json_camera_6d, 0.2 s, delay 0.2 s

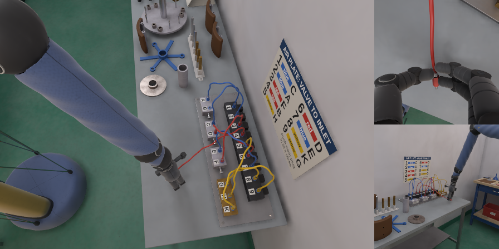R -58 218 1022, 12 41 91, 52 75 -41, 3, tips 0 -16 159, 15 6 160, -15 14 160. Base. Camera 1041, -1 -47 -88
{"arm": {"position": [-0.058, 0.218, 1.022], "rotation": [0.843, -0.522, 0.128, 0.525, 0.748, -0.406], "gripper": 0.003, "thumb": [0.000, -0.016, 0.159], "index": [0.015, 0.006, 0.160], "middle": [-0.015, 0.014, 0.160]}, "base": [0.000, 0.000, 0.000]}

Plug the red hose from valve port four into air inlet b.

{"arm": {"position": [-0.058, 0.208, 1.010], "rotation": [0.842, -0.532, 0.090, 0.518, 0.751, -0.410], "gripper": 0.000, "thumb": [0.000, -0.012, 0.157], "index": [0.015, 0.002, 0.158], "middle": [-0.015, 0.010, 0.158]}, "base": [0.000, 0.000, 0.000]}
